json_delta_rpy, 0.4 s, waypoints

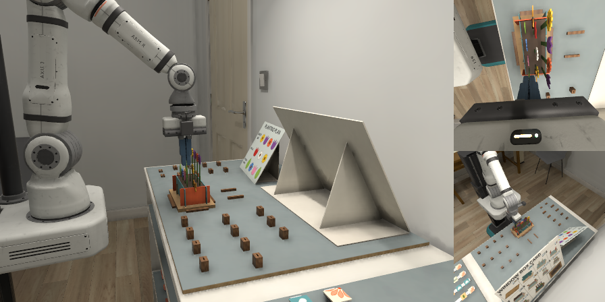R 387 -84 142, 1 0 -100, 100 -7 1, 1. Camera 161 -956 359, 36 91 -21, 93 -37 -1

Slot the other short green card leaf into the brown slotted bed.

{"arm": {"position": {"x": -0.1, "y": 0.9, "z": -30.5}, "rotation": {"roll": -0.2, "pitch": 0.1, "yaw": 0.2}, "grip": 0.00}}
